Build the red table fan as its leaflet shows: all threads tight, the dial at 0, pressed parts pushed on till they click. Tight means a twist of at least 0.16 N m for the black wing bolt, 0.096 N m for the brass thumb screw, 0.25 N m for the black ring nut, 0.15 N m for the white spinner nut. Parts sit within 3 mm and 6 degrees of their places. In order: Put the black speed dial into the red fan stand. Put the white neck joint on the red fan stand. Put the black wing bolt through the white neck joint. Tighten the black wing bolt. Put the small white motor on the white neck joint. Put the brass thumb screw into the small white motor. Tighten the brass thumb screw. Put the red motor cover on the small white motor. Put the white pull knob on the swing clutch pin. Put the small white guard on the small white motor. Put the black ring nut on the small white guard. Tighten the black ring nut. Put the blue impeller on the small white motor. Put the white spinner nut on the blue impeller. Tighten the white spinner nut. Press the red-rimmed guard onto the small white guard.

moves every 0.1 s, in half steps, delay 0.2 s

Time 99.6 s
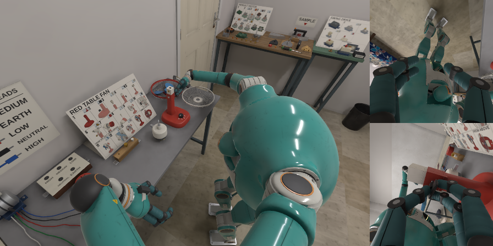C545 R491659466456499410470594514002t500491644i512516645m488505645e578645479 L488637295552583521454506589046t500532645i512469647m488469647e511589230

Rt500520489i500486494m500484492
Rt500521488i500486494m500483491
Ri500485493m500482490
R500500497502500499500
R498500494t500521488
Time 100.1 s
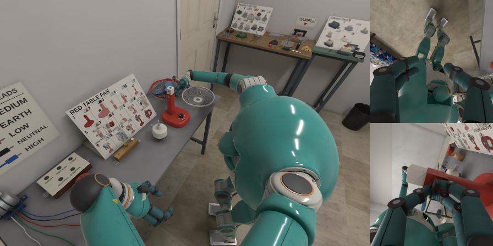C545 R490659465456499410470594514001t500492644i512514645m488505645e578645479 L488637295552583521454506589046t500532645i512469647m488469647e511589231

R498500491502502499500
hold
hold
hold
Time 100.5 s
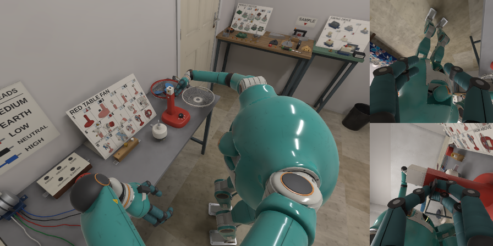C545 R490659465455501411471594515000t500492644i512514645m488504645e579644480 L488637295552583521454506589046t500532645i512469647m488469647e511589231

R498500494476500461500e500486507
R496500495453498423500
R496500498445498409500
R496500498443500405500
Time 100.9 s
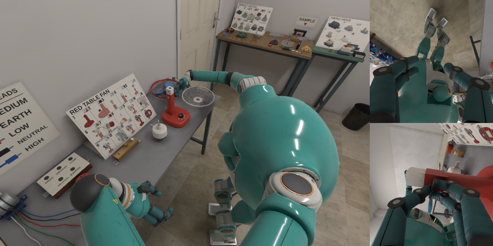C545 R490659465456497410498600498000t500492644i512513644m488504645e578642481 L488638295552583521454506589046t500532645i512469647m488469647e511589230

R496502498443500405500
R496504498443498405500
R494504499443498405500t500522487i500487495m500482491
R494506499446498406500e503462510
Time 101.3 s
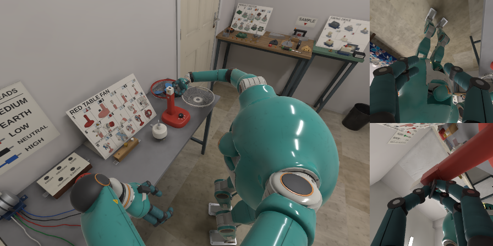C545 R489658465452490413560569459000t500491644i512513644m488504645e578637483 L488637295552583521454506589046t500532645i512469647m488469647e511589230

R496506498446498406500
R496508498445500404500
R496508498443500405500
R498510497443498405500
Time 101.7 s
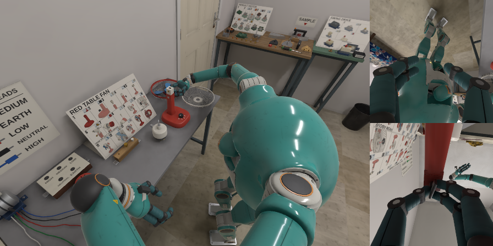C545 R488658466445490417584494446000t500492644i512514645m488505645e579629485 L488637295552583521454506589046t500532645i512469647m488469647e511589230

R498510497443498405500
R498510494445498404500
R501510494445498404500
R501510494443498405500
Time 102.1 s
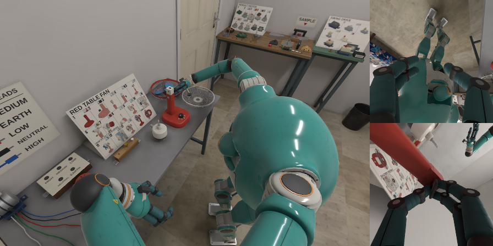C545 R487659466440494420553423466000t500492644i512515645m488505646e578619486 L488637295552583521454506589046t500532645i512469647m488469647e511589230

R501510494444498407500
R502508493449498414500
R501506494469498444500t500520489i500484494m500480490
R500506493489500478500
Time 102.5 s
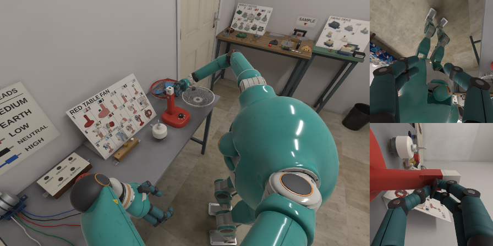C545 R488660466439502421490401505000t500493643i512515645m488505646e575611487 L488637295552583521454506589046t500532645i512469647m488469647e511589230

hold
R499504496
Rt500515492i500487495m500484492
Rt500505498i500496499m500494498
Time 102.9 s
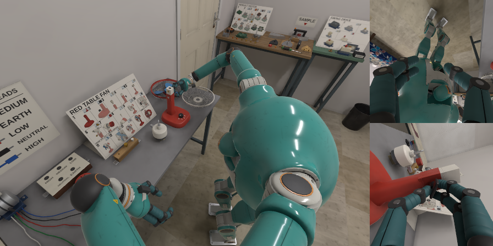C545 R488660466439503421481402511001t500493644i512516645m488506646e574610487 L488637295552583521454506589046t500532645i512469647m488469647e511589230

Rt500499500i500501500m500501500
R499504496499498498500t500498500i500502500m500502500
R499504496499496498500t500497500i500503500m500502500
R502502496498494501500t500496500i500503500m500503500
R503500498498492501500t500485501i500513501m500517500
R502498499497492500500t500481501i500521501m500524499
